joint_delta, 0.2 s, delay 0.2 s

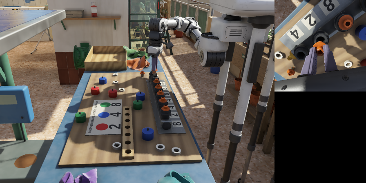R joints 84 103 -66 139 -64 96 -101, 521 -57 141, 1 -1 -100, 35 94 0, 16. Torso joints 582. Base. Camera 576 1125 548, 3 -91 -42, -100 -3 0

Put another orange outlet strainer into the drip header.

R498498497504500496506494
